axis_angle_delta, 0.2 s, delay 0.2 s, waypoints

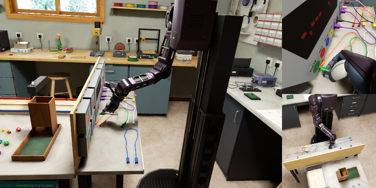R 459 -8 78, 58 42 -69, 3 -86 -50, 2, tips 17 28 104, 13 49 105, 5 37 55, -8 35 49, -18 34 45. Base. Camera 357 1012 611, -9 -92 -38, -100 7 6

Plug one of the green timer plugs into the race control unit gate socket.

position: 0.6 0.0 0.0; rotation: -0.01 0.57 0.82 0.6; gripper: 0.0; thumb: 0.0 0.6 -0.2; index: 0.1 -0.6 -0.2; middle: 0.0 0.0 0.0; ring: 0.0 0.0 0.0; little: 0.0 0.0 0.0
base: 0.0 0.0 0.0
